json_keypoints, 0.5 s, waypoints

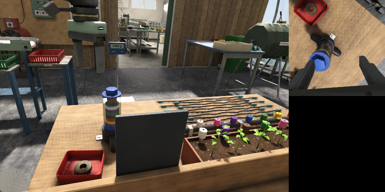R 607 -228 260, 1 0 -100, -65 76 -1, 80. Camera 638 -741 397, 24 87 -42, 97 -24 6
{"arm": {"points": [606.1, -227.7, 379.5, 639.4, -265.6, 259.8, 574.4, -190.1, 259.3]}}

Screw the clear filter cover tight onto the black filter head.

{"arm": {"points": [518.8, -204.4, 420.7, 551.1, -242.4, 300.7, 486.0, -166.9, 300.7]}}
